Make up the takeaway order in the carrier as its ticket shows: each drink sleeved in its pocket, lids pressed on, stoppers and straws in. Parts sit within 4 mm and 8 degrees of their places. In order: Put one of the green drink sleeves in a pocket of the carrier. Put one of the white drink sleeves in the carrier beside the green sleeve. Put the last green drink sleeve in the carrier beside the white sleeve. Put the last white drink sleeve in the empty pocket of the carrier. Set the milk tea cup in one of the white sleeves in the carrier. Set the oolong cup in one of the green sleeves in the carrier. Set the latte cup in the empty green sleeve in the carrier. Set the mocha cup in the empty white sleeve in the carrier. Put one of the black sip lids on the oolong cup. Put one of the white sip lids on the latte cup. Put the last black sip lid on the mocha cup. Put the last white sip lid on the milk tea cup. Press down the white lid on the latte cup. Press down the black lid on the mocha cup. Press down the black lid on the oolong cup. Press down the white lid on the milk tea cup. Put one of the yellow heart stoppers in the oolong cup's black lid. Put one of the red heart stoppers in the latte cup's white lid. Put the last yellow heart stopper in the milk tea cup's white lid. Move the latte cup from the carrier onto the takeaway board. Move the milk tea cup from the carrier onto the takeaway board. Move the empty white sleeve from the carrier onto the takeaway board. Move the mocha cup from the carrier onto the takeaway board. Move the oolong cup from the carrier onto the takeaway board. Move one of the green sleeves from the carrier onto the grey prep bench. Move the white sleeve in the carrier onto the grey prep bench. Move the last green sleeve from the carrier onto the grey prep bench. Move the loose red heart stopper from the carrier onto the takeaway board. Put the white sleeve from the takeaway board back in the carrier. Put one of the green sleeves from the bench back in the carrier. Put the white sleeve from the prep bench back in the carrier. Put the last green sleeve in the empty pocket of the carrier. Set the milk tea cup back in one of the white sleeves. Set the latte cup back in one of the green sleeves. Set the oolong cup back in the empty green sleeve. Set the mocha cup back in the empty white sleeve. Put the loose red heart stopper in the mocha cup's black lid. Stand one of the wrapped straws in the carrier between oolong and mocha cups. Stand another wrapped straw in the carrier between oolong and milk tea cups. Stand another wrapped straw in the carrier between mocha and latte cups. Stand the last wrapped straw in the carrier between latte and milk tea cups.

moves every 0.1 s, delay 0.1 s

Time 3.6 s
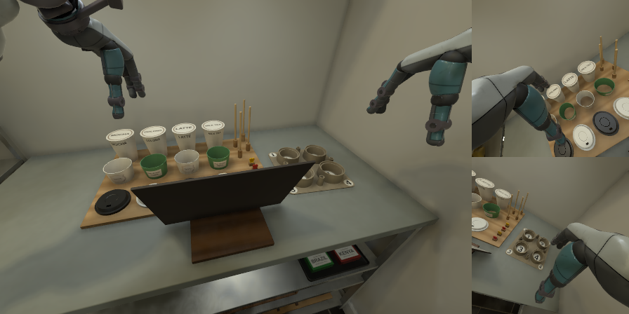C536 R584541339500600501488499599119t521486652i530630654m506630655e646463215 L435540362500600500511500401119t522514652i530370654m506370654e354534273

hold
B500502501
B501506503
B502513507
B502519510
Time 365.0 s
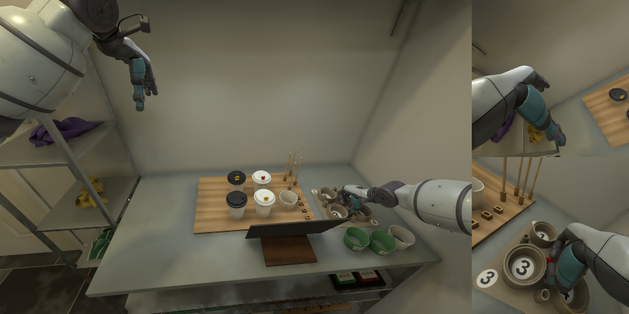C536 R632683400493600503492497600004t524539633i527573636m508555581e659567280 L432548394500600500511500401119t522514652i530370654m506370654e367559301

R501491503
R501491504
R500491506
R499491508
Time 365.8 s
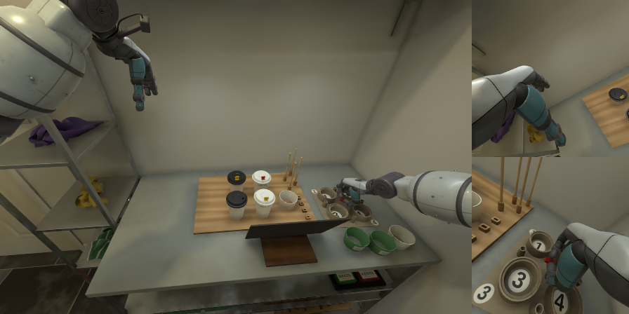C536 R629676404492600503492497600004t524539633i527573636m508555581e659565281 L432548394500600500511500401119t522514652i530370654m506370654e367559301

R463497499
R460497499e496501507
R460496500e495501508
R461492499e496502506
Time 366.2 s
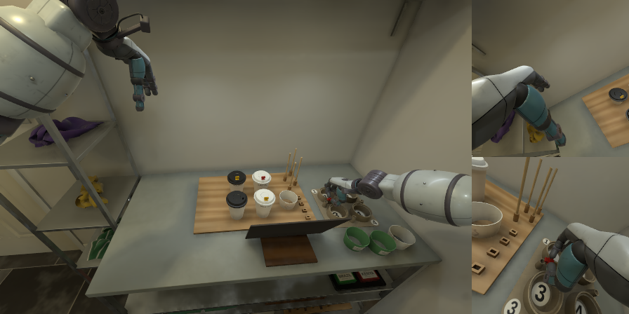C536 R613675404493600503492497600004t524539633i527573636m508555581e657566283 L432548394500600500511500401119t522514652i530370654m506370654e367559301

R461486498e497500505
R461476496
R461466496
R461462496
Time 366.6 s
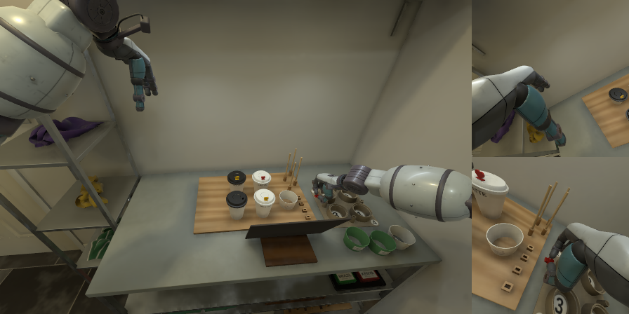C536 R595666403492600503492496600004t524539633i527573636m508555581e656566285 L432548394500600500511500401119t522514652i530370654m506370654e367559301

R460464495
R458468495
R455472496e492495514
R451480495498500500500e487497521
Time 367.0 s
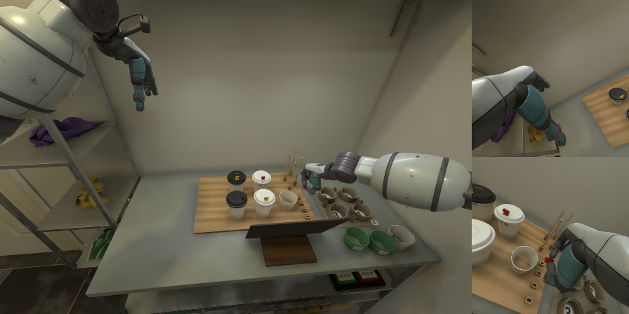C536 R578651401492600503492496600004t524539633i527573636m508555581e655563288 L432548394500600500511500401119t522514652i530370654m506370654e367559301

R448485495497502499500e482500527
R447493495496503498500e477505531
R446496496496502498500e474506533
R445499496496502499500e471506534
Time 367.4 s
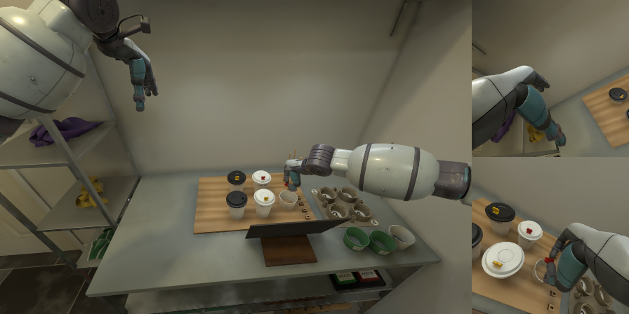C536 R555645399494600499495500600004t524539633i527573636m508555581e648563298 L432548394500600500511500401119t522514652i530370654m506370654e367559301

R446501495496503499500e468507534
R446499496496503498500e465506533
R446499496497502498500e463506532
R446500495497502499500e461506531
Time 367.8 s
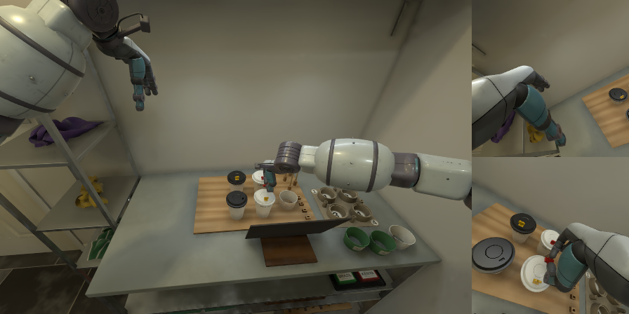C536 R531645397496600494499506600004t524539633i527573636m508555581e634566313 L432548394499600500511500401119t522514652i530370654m506370654e367559301

R446501495496503499500e459506530
R445498496497503499500t501503500i500496498m500501499e456505529
R445499496497502498500e454504528
R446501495497502498500e453505526
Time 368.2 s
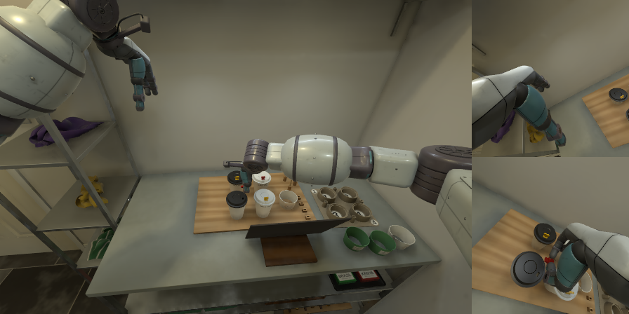C536 R507645394497599489503511599005t524539633i527573636m508555581e616569326 L432548394500600500511500401119t522514652i530370654m506370654e367559301

R447501495497503499500e452505522
R452506496497503499500e454507518
R459514496497502499500e459510513
R471527496e469516508
